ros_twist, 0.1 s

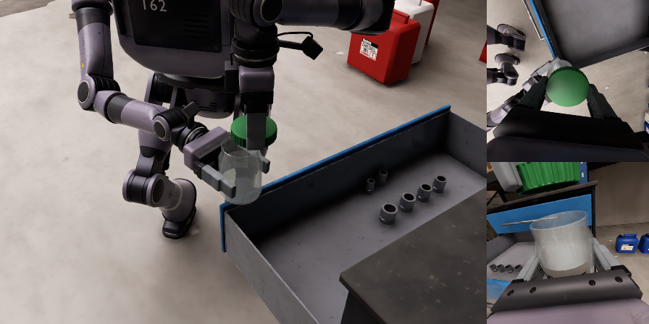R 508 253 211, 51 86 -8, 86 -51 0, 81. L 509 264 323, 1 0 -100, 97 26 1, 74. Camera 1099 378 742, -75 -17 -64, -22 98 0

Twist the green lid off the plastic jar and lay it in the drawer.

right_twist: {linear: {x: 0.000, y: 0.000, z: 0.000}, angular: {x: 0.00, y: 0.00, z: 0.00}}
right_gripper: {position: 0.072}
left_twist: {linear: {x: 0.052, y: 0.163, z: 0.029}, angular: {x: 0.07, y: 0.02, z: -1.28}}
left_gripper: {position: 0.064}
